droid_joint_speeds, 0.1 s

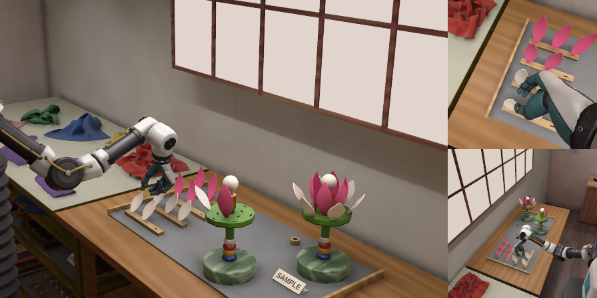R joints 35 28 77 45 -102 21, 506 -351 97, -41 47 -78, 85 -11 -51, 23, tips 15 28 124, 23 66 126, 6 65 126, -10 40 66, -22 39 59. Torso joints 368. Base. Camera -727 -1859 915, 68 65 -33, 69 -72 1

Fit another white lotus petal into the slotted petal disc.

[-0.07, -0.01, 0.04, 0.00, 0.04, 0.01, 0.78, 0.000, 0.020, 0.000, -0.008, -0.036, 0.002, 0.000, -0.036, -0.002, 0.000, 0.000, 0.000, 0.000, 0.000, 0.000, 0.000, 0.000, 0.000, 0.00]
